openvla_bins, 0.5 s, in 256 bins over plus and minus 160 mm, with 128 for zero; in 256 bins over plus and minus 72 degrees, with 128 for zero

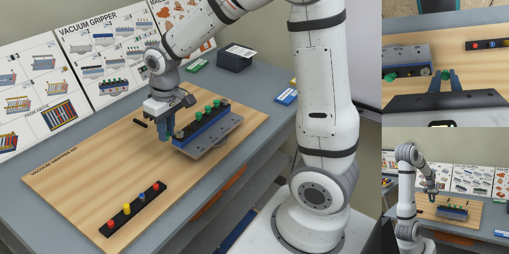R -66 19 910, -1 80 60, -63 46 -62, 20. Base. Camera 680, 1 -80 -60

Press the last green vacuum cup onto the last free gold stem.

170 95 172 128 128 128 0 128 128 128
